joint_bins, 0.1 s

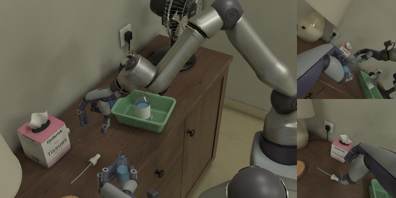R joints -15 35 104 -90 29 120, 657 -127 155, 19 25 -95, 88 -48 4, 56, tips 17 16 137, 26 88 138, 6 87 138, -11 30 88. L joints 6 42 120 -71 -59 88, 559 50 153, -11 -98 -19, -99 12 -6, 31, tips 17 -26 137, 24 -73 138, 5 -74 138, -14 -72 134. Camera 473 698 933, 1 -77 -63, -100 1 -2

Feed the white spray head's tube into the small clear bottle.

127 136 124 131 133 129 121 128 128 128 128 126 128 128 127 128 128 128 128 128 128 128 128 128 128 39 128 128 128 128 128 128 128 128 128 128 128 128
